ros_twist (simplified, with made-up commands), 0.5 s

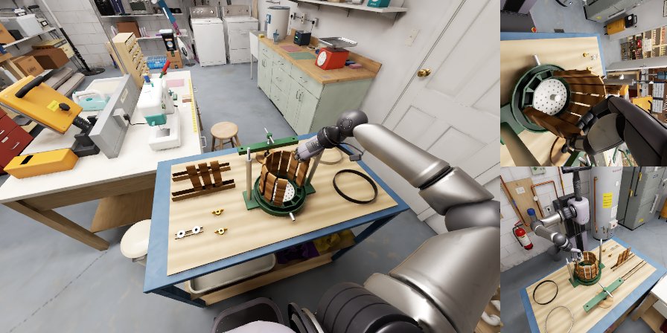R 490 -325 1071, 46 -21 -86, 0 97 -24, 6, tips 12 18 106, 17 36 98, 4 38 98, -8 34 56. Base. Head -16 47. Camera 127 -24 1499, 65 -18 -73, -27 -96 0

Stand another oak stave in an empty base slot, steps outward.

twist: {linear: {x: 0.017, y: 0.008, z: -0.010}, angular: {x: 0.03, y: -0.04, z: -0.26}}
gripper: {position: 0.000}
thumb: {thumb_x: 0.000, thumb_y: 0.000, thumb_z: 0.000}
index: {index_x: 0.000, index_y: 0.000, index_z: 0.000}
middle: {middle_x: 0.000, middle_y: 0.000, middle_z: 0.000}
ring: {ring_x: 0.000, ring_y: 0.000, ring_z: 0.000}
cmd_vel: {linear: {x: 0.000, y: 0.000}, angular: {z: 0.000}}
head: {pan: 0.00, tilt: 0.00}
